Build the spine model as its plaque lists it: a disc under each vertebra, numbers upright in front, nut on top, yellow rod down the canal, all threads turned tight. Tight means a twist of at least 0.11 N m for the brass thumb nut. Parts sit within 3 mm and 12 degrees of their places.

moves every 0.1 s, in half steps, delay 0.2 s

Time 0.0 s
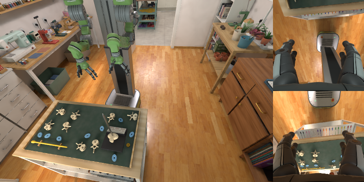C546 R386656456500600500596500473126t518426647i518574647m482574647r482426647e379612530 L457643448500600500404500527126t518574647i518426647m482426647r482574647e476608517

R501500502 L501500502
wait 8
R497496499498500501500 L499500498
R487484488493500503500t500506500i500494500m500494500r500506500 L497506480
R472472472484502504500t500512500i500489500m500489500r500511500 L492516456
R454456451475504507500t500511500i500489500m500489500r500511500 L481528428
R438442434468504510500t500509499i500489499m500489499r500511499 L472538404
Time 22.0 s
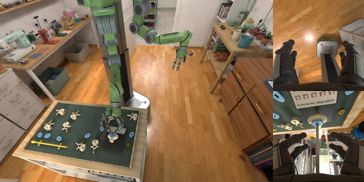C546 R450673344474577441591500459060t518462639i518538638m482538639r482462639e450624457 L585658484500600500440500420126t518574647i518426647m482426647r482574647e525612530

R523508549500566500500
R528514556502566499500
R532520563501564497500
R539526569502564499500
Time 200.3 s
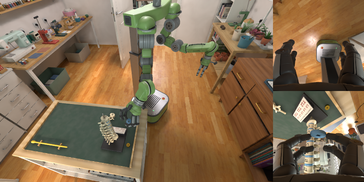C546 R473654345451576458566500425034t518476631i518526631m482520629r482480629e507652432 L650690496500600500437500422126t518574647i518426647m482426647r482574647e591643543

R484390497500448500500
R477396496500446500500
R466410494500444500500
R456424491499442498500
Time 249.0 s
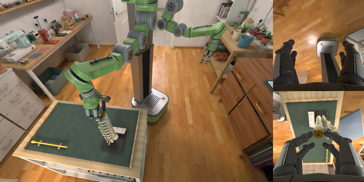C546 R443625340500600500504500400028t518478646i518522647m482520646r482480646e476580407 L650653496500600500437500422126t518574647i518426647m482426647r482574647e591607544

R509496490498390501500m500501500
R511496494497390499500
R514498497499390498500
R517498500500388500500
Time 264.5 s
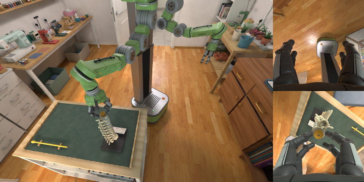C546 R446625344500600500407500464032t518476647i518525647m482521646r482479646e478584411 L650653495500600500437500422126t518574647i518426647m482426647r482574647e591607544

hold
R500476504t500497499i500502499m500504500r500496500
R500454504500498500500i500503500m500503500
R493450509500486500500t500498500
R486458514503472501500
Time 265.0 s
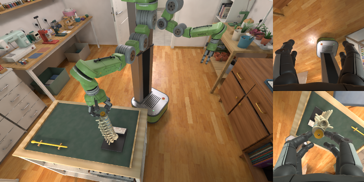C546 R446622344500600500407500463032t519475647i518524646m482524647r482476646e478580411 L650653495500600500437500422126t518574647i518426647m482426647r482574647e591607544

R477470519503456503500
R471482526505442502500
R469496531506436504500
R470506533504434505500
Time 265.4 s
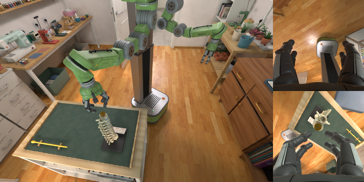C546 R442615347498600502419500441036t519474647i518526647m482525647r482474646e476576411 L650653496500600500437500422126t518574647i518426647m482426647r482574647e591607544

R474520538504434505500
R479526540502434506500
R483534541502436506500
R487540539502436506500
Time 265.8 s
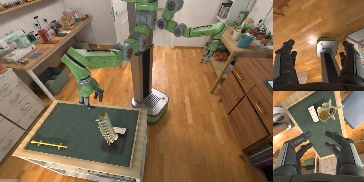C546 R436617354493600503458500409035t519474647i518526647m482526647r482474646e475585416 L650653495500600500437500422126t518574647i518426647m482426647r482574647e591607544

R493544537502436506500
R496546534500436506500
R501550530498434507500
R507550525498436507500
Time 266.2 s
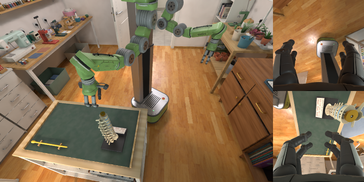C546 R433627362488599499506500400035t519474647i518526647m482526647r482474646e477600423 L650653496500600500437500422126t518574647i518426647m482426647r482574647e591607543

R512548521498436507500
R513546518498434505500
R514544514497434503500
R515540511495434504500
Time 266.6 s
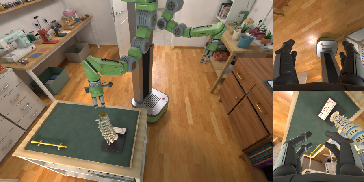C546 R435639366485598489558500419036t519474647i518526647m482526647r482474646e480615430 L650653496500600500437500422126t518574647i518426647m482426647r482574647e592607543

R519540510495434504500
R521538509495434504500
R521536509494434502500
R520534507492434501500
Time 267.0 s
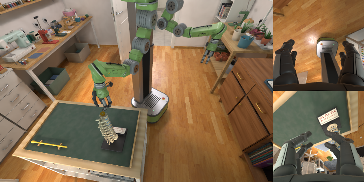C546 R439648368490597480590500457036t519474647i518526647m482526647r482474646e483625437 L650653496500600500437500422126t518574647i518426647m482426647r482574647e591607543

R520534507492434501500
R520532507494436500500
R522530507494434500500
R521528505493434498500
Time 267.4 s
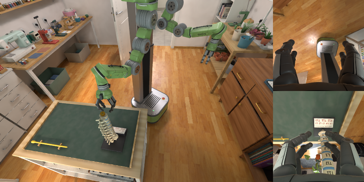C546 R444655369500596473600500499036t519474647i518526647m482526647r482474646e484629442 L650653496500600500437500422126t518574647i518426647m482426647r482574647e592607543

R520530507492434497500
R520528507492434497500
R520526507494434496500
R516524509494436496500
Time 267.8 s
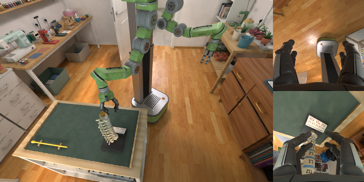C546 R449662369516595472588499547036t519474647i518526647m482526647r482474646e483630444 L650653496500600500437500422126t518574647i518426647m482426647r482574647e592607543

R516524509494436496500
R516524509496434495500
R514522510496436495500
R512520510496442495500
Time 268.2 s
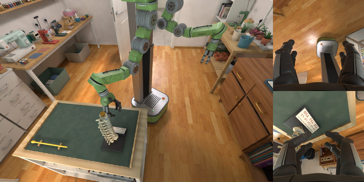C546 R454669371533593482549499587035t519474647i518526647m482526647r482474646e480628441 L650653496500600500437500422126t518574647i518426647m482426647r482574647e592607543

R509512507499458496500
R505508507499472498500
R502502506499486498500
R501498502
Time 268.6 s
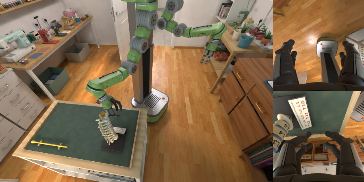C546 R456672372540591492519500598035t519474647i518526647m482526647r482474646e478625437 L650653495500600500437500422126t518574647i518426647m482426647r482574647e592607543

hold
hold
hold
hold
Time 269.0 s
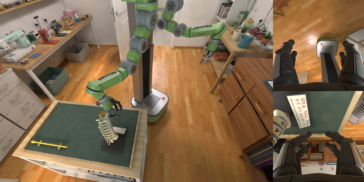C546 R456673372541591494516500599035t519474647i518526647m482526647r482474646e478624437 L650653496500600500437500422126t518574647i518426647m482426647r482574647e592607543

R499498503
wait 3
B499499500
B496495500
B491490500
B486485500
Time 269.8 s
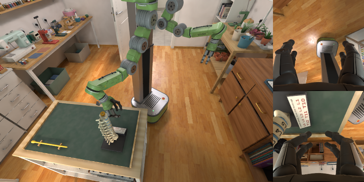C546 R455672372540591494516500599035t519474647i518526647m482526647r482474646e477624437 L649653495500600500437500422126t518574647i518426647m482426647r482574647e590607543

B482479500
B478474500
B474470500
B470466499
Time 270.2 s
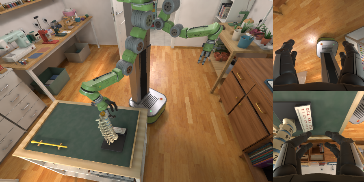C546 R442672370541591494516500599035t519474647i518526647m482526647r482474646e465624435 L635653493500600500437500422126t518574647i518426647m482426647r482574647e579607541

B467462499
B464458500
B461455500
B458452500
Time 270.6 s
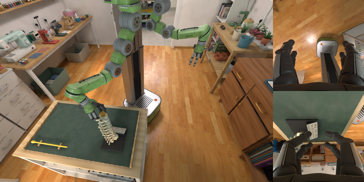C546 R419672366540591494516500599035t519474647i518526647m482526647r482474646e444624431 L613653489500600500437500422126t518574647i518426647m482426647r482574647e558607538

B456449500
B455448500
B454448499
B454447499
